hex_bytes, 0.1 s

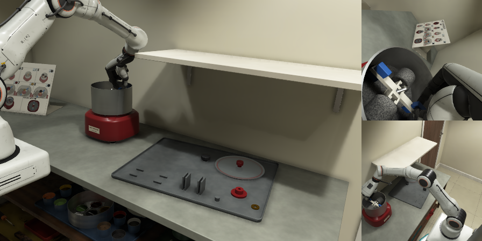R -273 336 1424, 15 95 27, -87 0 49, 0, tips 22 53 176, 23 83 178, 10 64 89, -15 60 79, -31 59 73. Base. Camera 1355, 2 32 95, 100 -5 0

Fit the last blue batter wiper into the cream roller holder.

803800811800800800FF3800800800800800800800800800800800800800800800800800800
